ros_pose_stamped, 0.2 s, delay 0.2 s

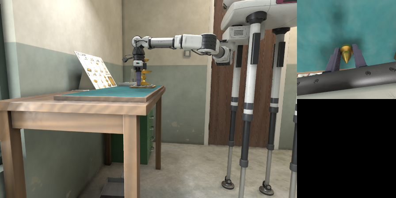R 749 315 862, 1 0 -100, 18 -98 0, 29. Base. Camera 478 1279 894, 21 -97 -12, -98 -22 0
pose: {position: {x: 0.7489, y: 0.3148, z: 0.8616}, orientation: {x: 0.996, y: 0.091, z: 0.003, w: 0.000}}
gripper: {position: 0.0294}
base: {forward: 0.0000, left: 0.0000, turn_left: 0.000}

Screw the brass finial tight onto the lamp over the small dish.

pose: {position: {x: 0.7500, y: 0.3086, z: 0.9591}, orientation: {x: 0.996, y: 0.091, z: 0.004, w: 0.000}}
gripper: {position: 0.0203}
